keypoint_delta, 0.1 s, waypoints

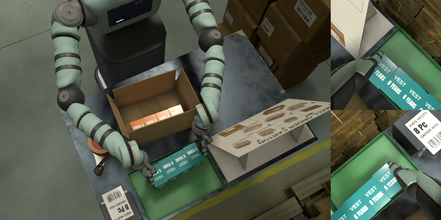R 11 1173 253, 78 56 30, -41 80 -43, 22, tips 47 87 63, 22 117 85, 4 126 89. L 106 1173 306, -66 55 -51, -58 -81 -13, 23, tips 47 -87 62, 22 -118 83, 3 -127 88. Base. Camera 2092, 2 93 37, 100 -2 0

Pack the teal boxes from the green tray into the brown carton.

R507500503499503500503496503t501500500i501500500m500502496 L493501496497494500502501500t499500500i500499500m501498498 B500500500
